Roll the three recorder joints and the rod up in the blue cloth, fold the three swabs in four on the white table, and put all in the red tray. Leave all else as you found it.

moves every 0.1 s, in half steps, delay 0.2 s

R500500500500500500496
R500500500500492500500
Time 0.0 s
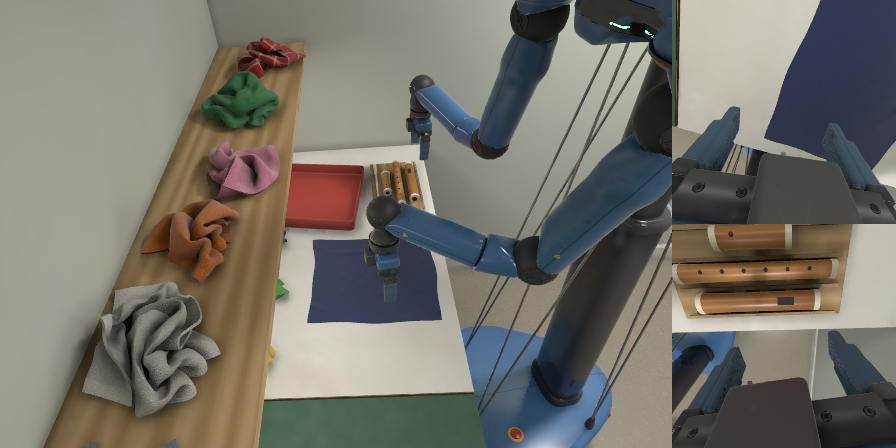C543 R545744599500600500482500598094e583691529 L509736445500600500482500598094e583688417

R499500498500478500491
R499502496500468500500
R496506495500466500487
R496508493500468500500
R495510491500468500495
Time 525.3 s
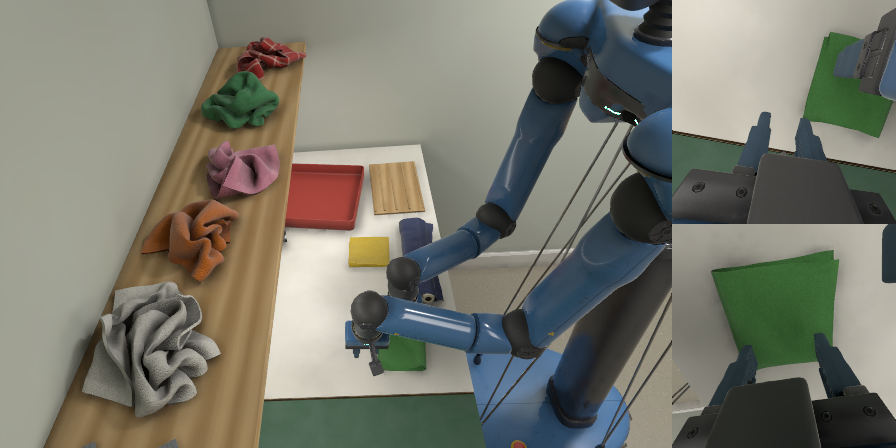C543 R518770430499600500400499499066e581719480 L495758411493598521600507501030e577719396

R500516500
R500512500
R500508500
hold
R500504500
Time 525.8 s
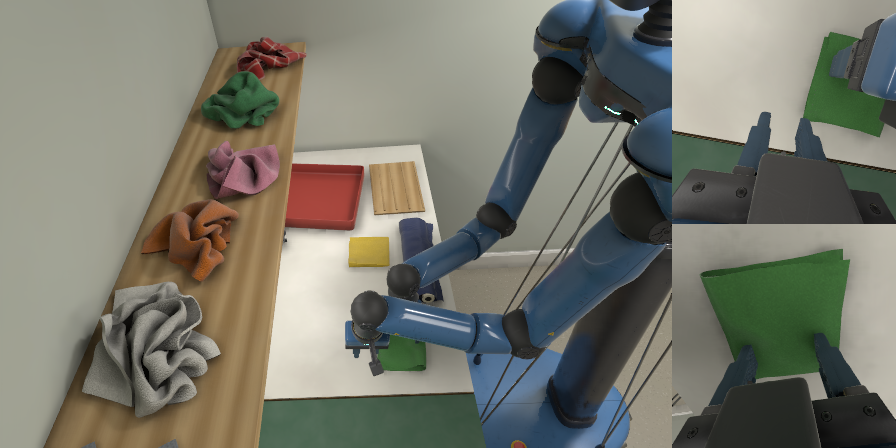C543 R518774430499600500400499498066e581719480 L495758411493598521600507501030e577719396

hold
hold
R495504506
R489504512
R482504518
R476502524
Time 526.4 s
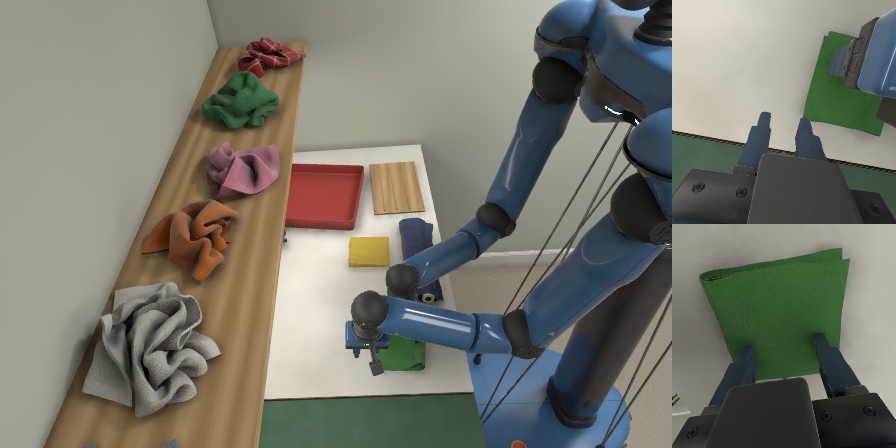C543 R517775431500600500400500498066e580718480 L495758411493598521600507501030e577719396

R471502527
R471502527
R471502527
R471502529
R469502530
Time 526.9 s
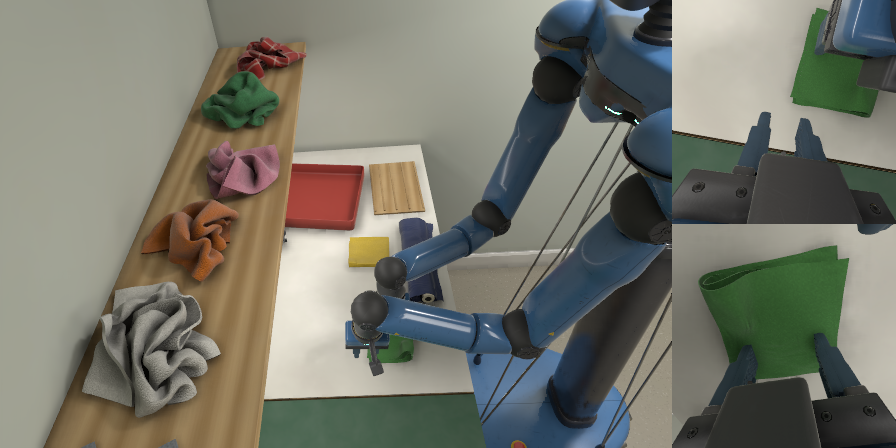C543 R510775437500600500400500498065e578718482 L495758411493598521600507501030e577719396

R470502532
R472502533
R477502534
R481502535
R484502538
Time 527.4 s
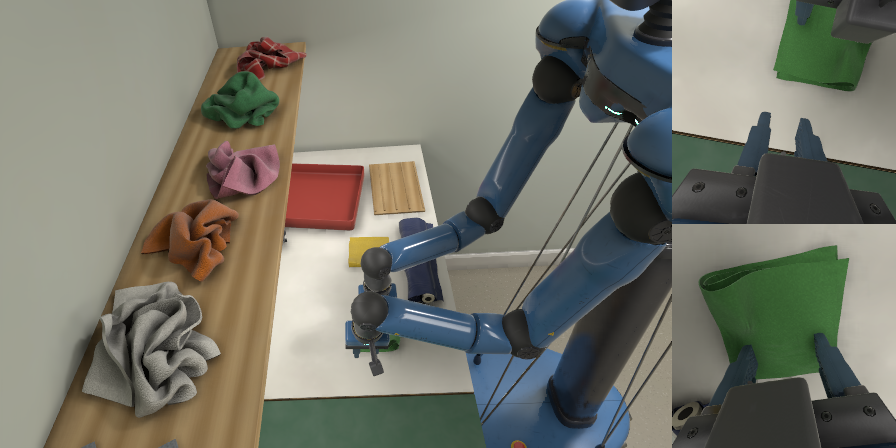C543 R503775445500600500400500498065e574717483 L495758411493598521600507501030e577719396

R487502539
R489502541
R492502544
R495502545
R498502549
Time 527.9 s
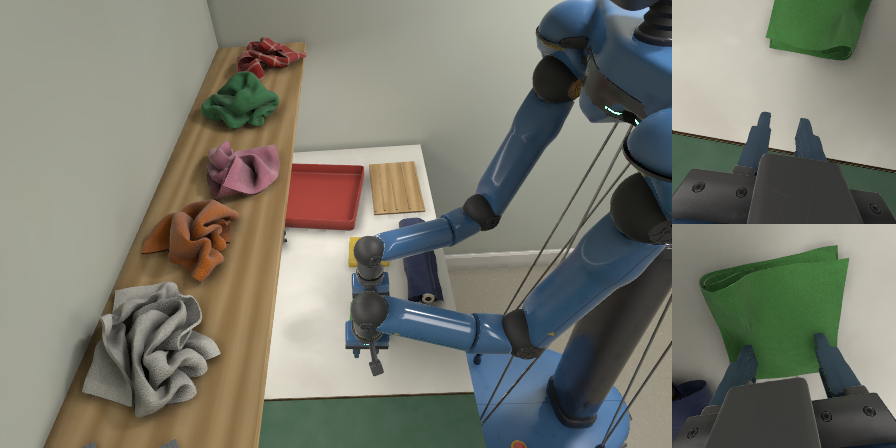C543 R499775456499600500400499498065e573717487 L495758411493598521600507501030e577719396

R500502556
R500502563
R500502565
R500502563
R500502558
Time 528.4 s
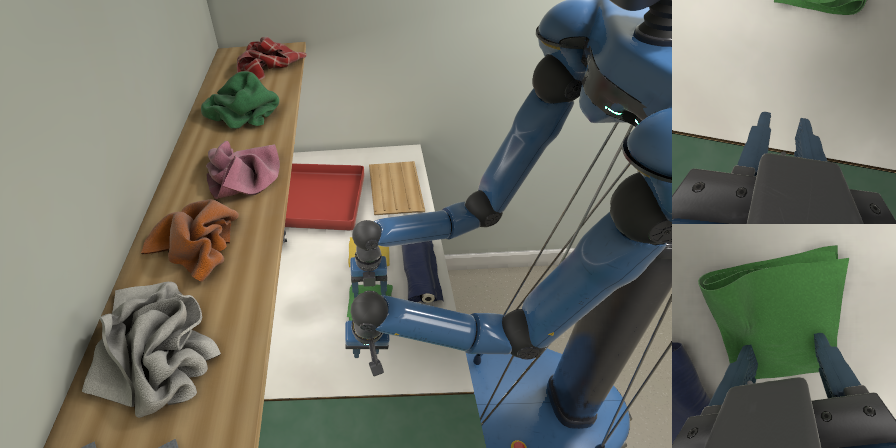C543 R498775470499600499400499498065e575719492 L495758411493598521600507501030e577719396

R501502546
R500502529
R500502515
hold
hold
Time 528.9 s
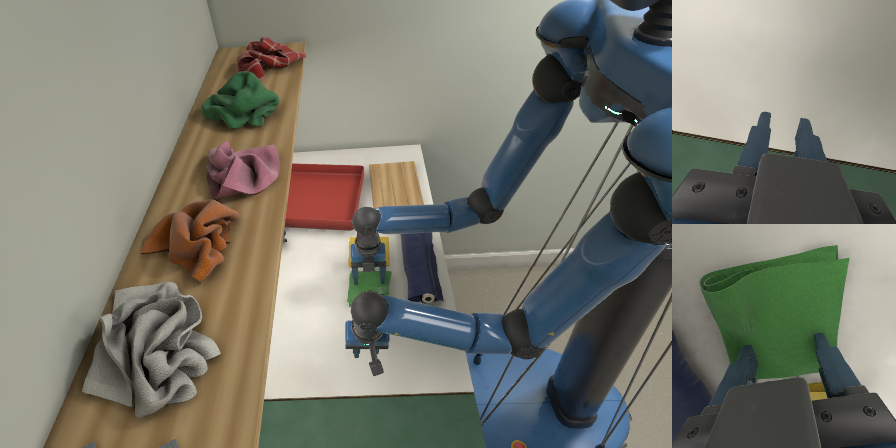C543 R498775482499600500400499498065e577720496 L495758411493598521600507501030e577719396

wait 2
R501496502
R501490502
R501484502
R500476500501500502494
R494470502499500511500
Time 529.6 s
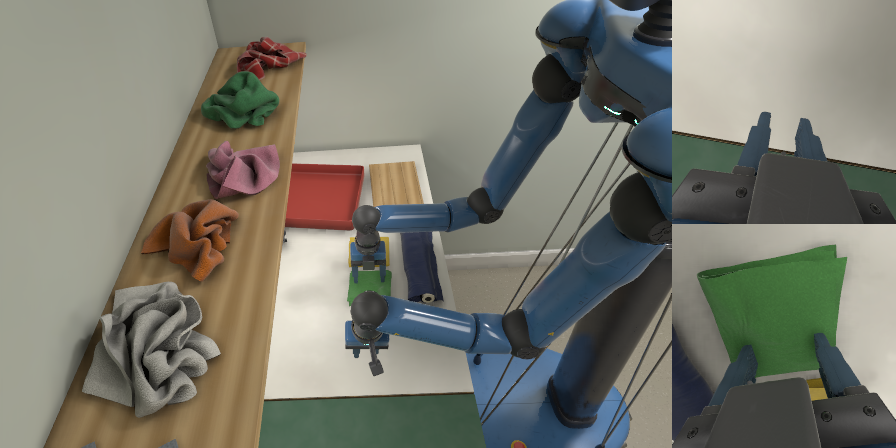C543 R498773482499600500400499498066e577720496 L495758411493598521600507501030e577719396

R485468505500500521487
R473462506500500527500
R464458506500500527481
R459458508500500527500
R461462507500500527474
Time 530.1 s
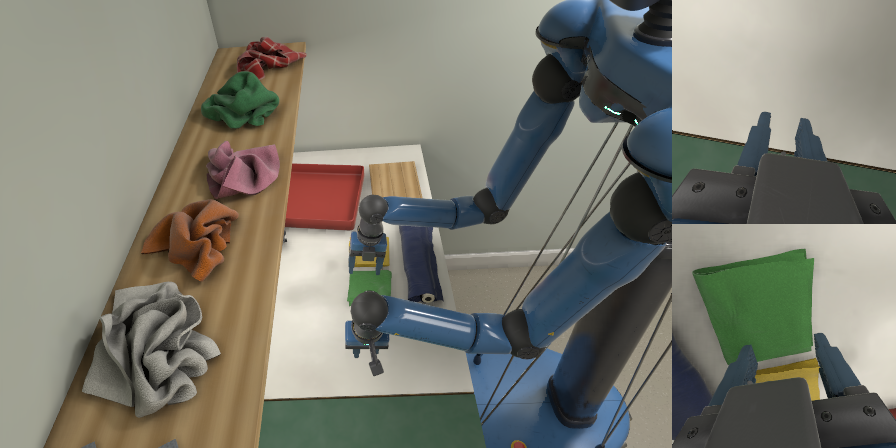C543 R493763483481598500402481499066e581721497 L495758411493598521600507501030e577719396

R471472507500500527500
R481482506499500525500
R490490503501500516500
hold
hold
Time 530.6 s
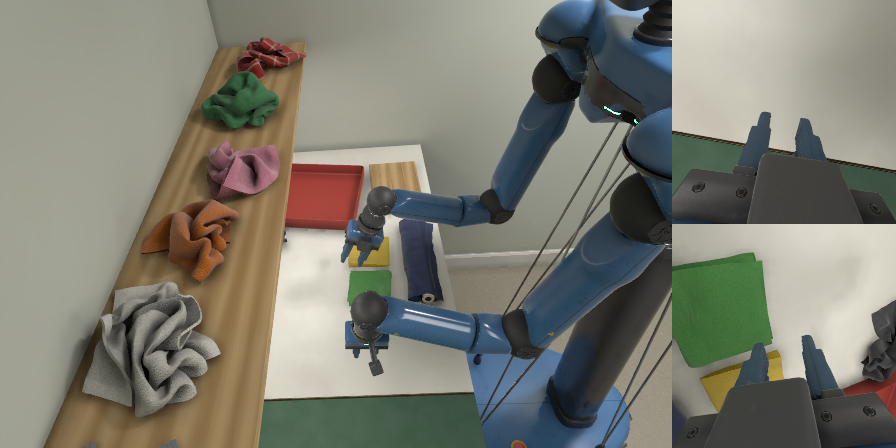C543 R486756485460592499408460499040e585723498 L495758411493598521600507501030e577719396

hold
R490502507498500509500
R480502516499500517497
R467502529499500519500
R453504539499500519500
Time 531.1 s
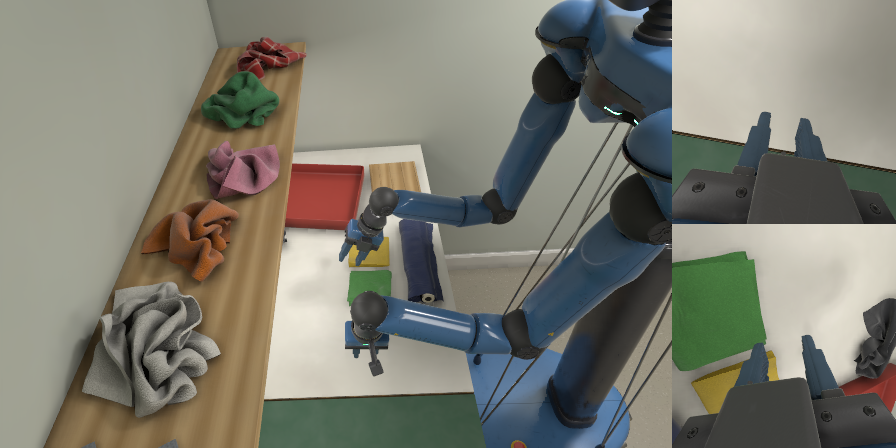C543 R483757487453588499412453499040e588723499 L495758411493598521600507501030e577719396

R441508547499500519500
R432508553500500521500
R431506556500500521497
R433506555500500521495
R440506551500500521500
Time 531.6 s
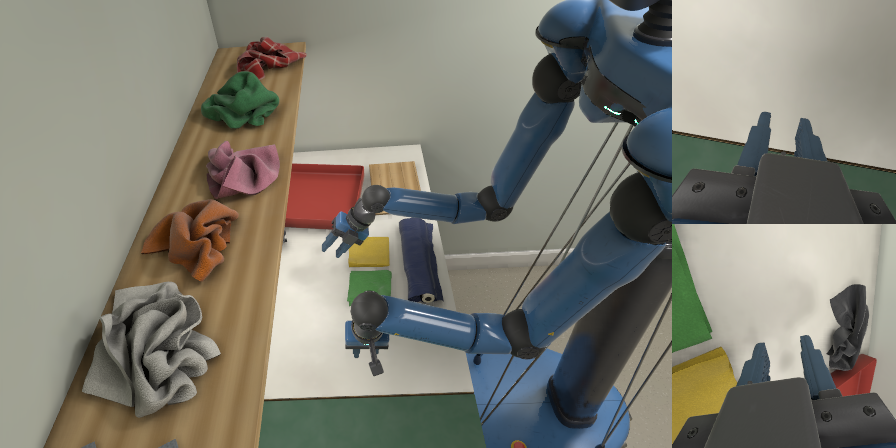C543 R469758498439579499421439499033e585722501 L495758411493598521600507501030e577719396

R448506544500502521500
R462502532500502521500
R475502520501500518500
R488500510501500510500
R496498501499500504500
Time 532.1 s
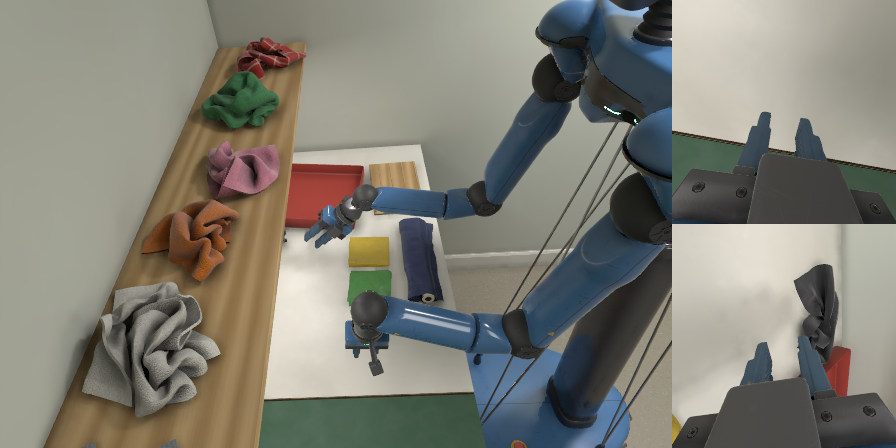C543 R454760510424565499435424499032e578721504 L495758411493598521600507501030e577719396

hold
R502500499
R502500499500502500497
R499500498491510498500 L501500498499500504500
R497500497480520495500 L505500494499500511500
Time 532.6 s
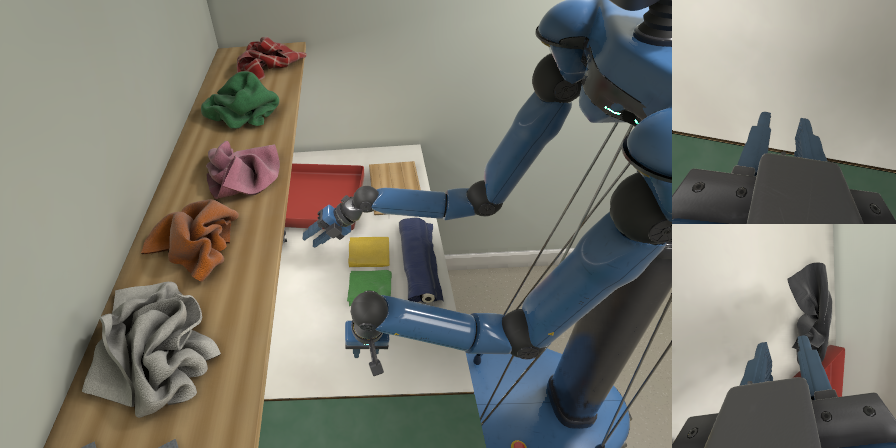C543 R454760511423564499436423500032e579721504 L495758411493598521600507501030e577719396

R496500495477524494500 L510498491499500511500
R494500495477524494497 L513498488501500510503
R491500492477526494500 L516498485501500510500
R491500490477526494500 L520500482499500511500
R488500489478524496500 L523500479499500511500
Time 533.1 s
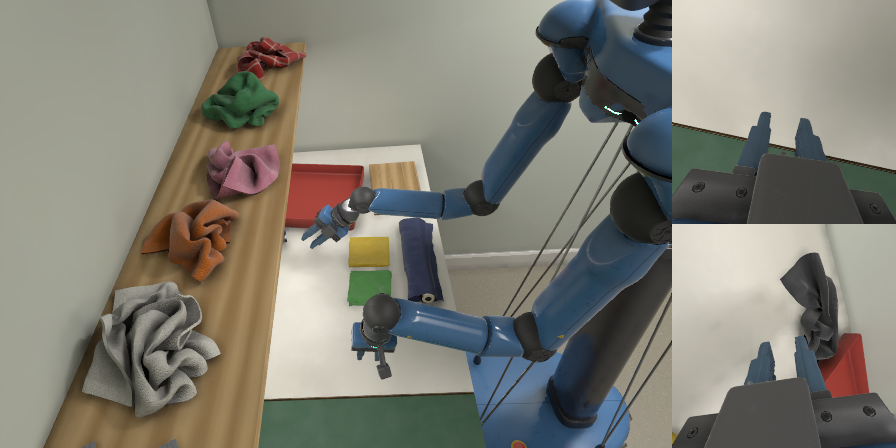C543 R452760510426567502435428526026e576720504 L497758408485597521599515501030e582721395

R488500489478524496497 L524498476499500511504
R488502487477524494500 L526498474499500511500
R485502486476524495500 L528498473501500510500
R485500484476526497500 L529498473501500510500
R485500486478526496497 L531500472499500511500
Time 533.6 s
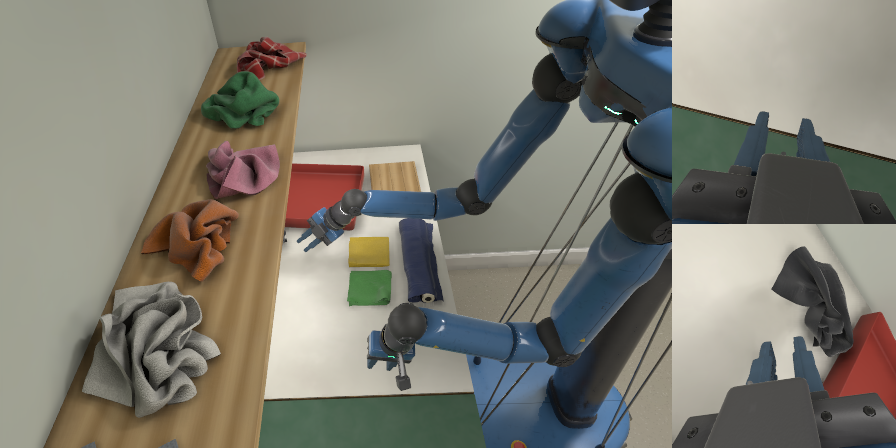C543 R449761506430572504443442558023e570717503 L504757401474594520596527501034e596724394

R485502486477524494500 L531500470499500511500
R485502486477524494500 L531498472501500510503
R485502486477524494500 L529498473501500510500
R485500486478524496497 L529500473499500511500
R485500486478526496500 L528498473499500511500
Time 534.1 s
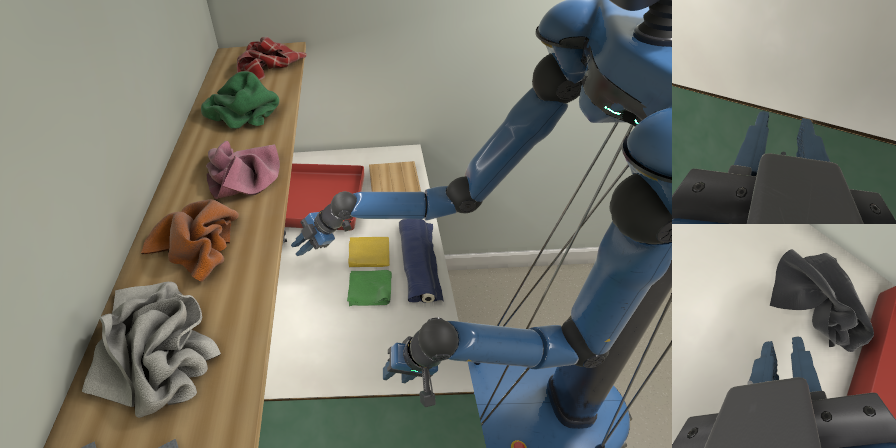C543 R445761502434575504456457579020e564714501 L512757394465591521594535501034e607725394

R488500487477526494500 L526498476499500511504
R488500489477524494500 L523500479499500511500
R489502491476524495497 L519500480499500511505
R491500492476524497500 L516498483501500510500
R494500493478524496500 L515498487500500508500
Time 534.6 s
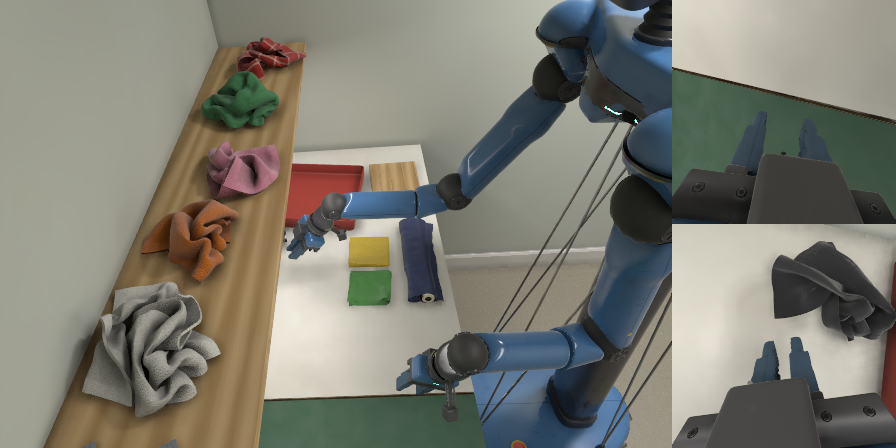C543 R441762499439579503476478595013e557710500 L519757387456587520589545501039e618725397

R496500495477524494500 L510500491498500509500
R497500497479522494500 L507500494499498511500
R499500498487514498500
hold
hold
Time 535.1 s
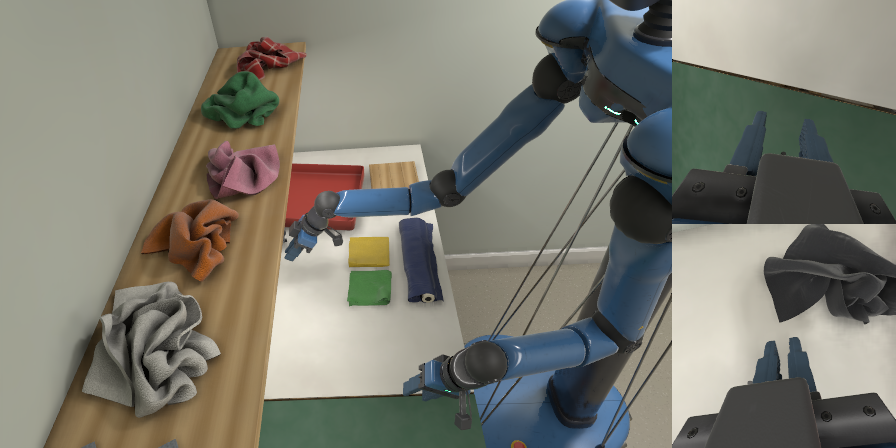C543 R439762497443582499498499600014e553707500 L522757384448583520585553502039e625724400

hold
hold
B505499500
B513497500
B521494500
B527493501
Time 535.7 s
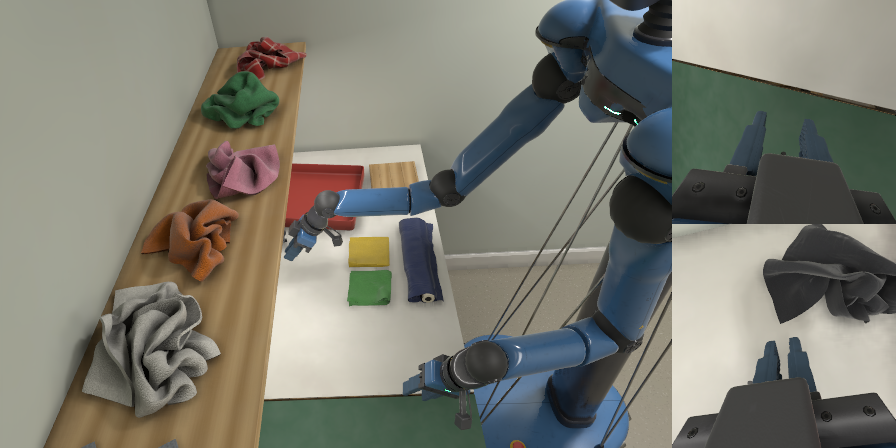C543 R439761497442581499498500600014e553707500 L521756384448583520585553502039e625724400

B529493501
B528493500
B524493500
B518495500
B509498500
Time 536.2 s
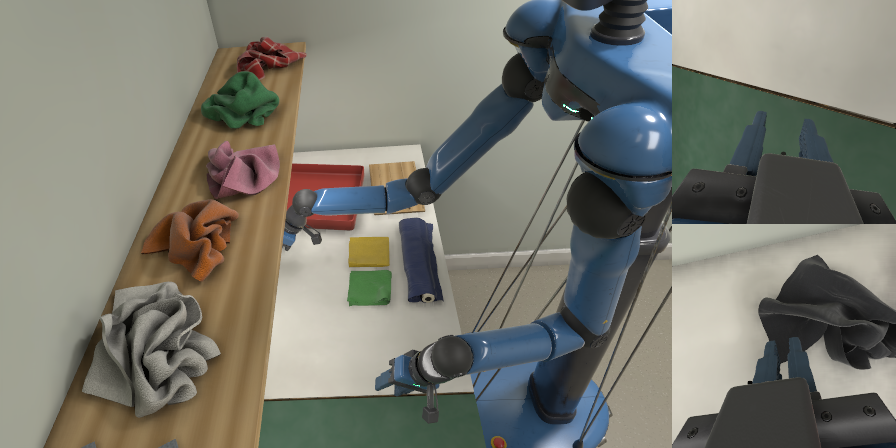C543 R423763501442582499498500600014e538707504 L505757388448583520585553502039e611724404

hold
hold
hold
hold
hold
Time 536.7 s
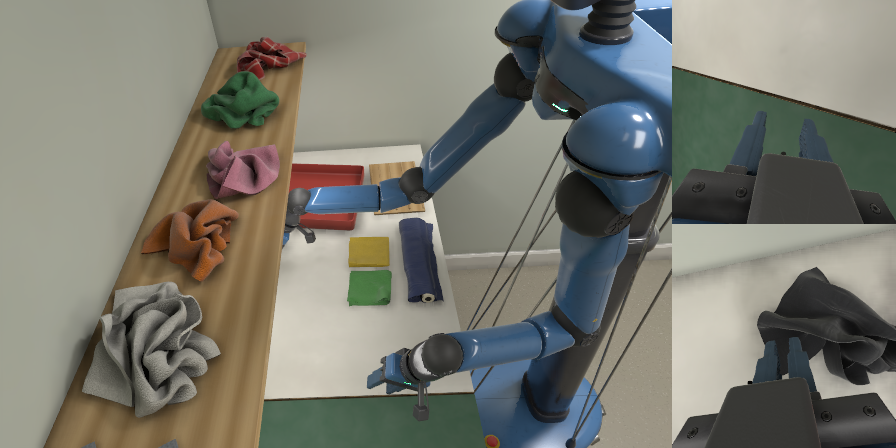C543 R420762501442582499498500600014e533707505 L503756389448583520585553502039e606724405

hold
hold
hold
hold
R498506499
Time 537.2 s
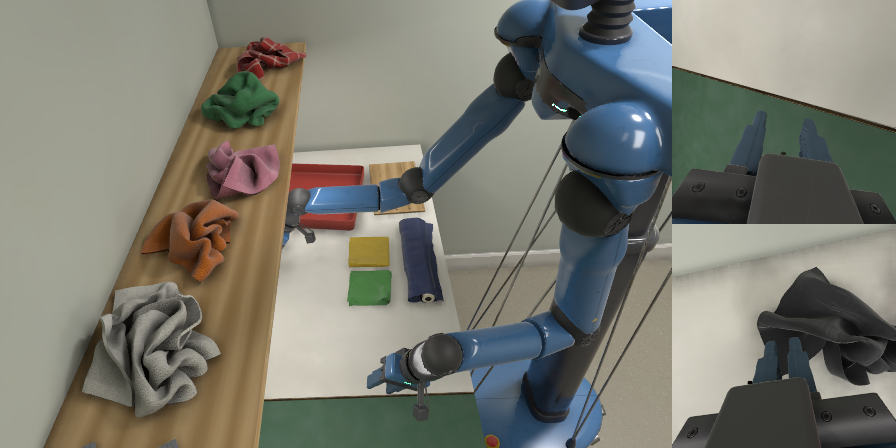C543 R420762502442582499498500600014e533707505 L502757389448583520585553502039e606724405

R494518500
R489528499
R487534500
R489532499
R493526498
